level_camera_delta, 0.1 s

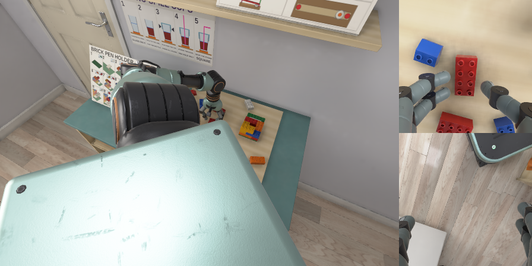R 296 844 -321, 0 100 0, 2 0 100, 126, tips 0 -75 146, 12 74 147, -12 74 147. L 60 727 584, 1 100 0, -95 1 32, 38, tips 0 28 146, 12 -27 147, -12 -27 147. Base. Head 71 55. Camera 1588, 0 82 57, 100 0 0

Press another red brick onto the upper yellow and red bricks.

R500500500i500500500m500500500 L500523500500501500490t500495500i500505500m500506500 B500500500
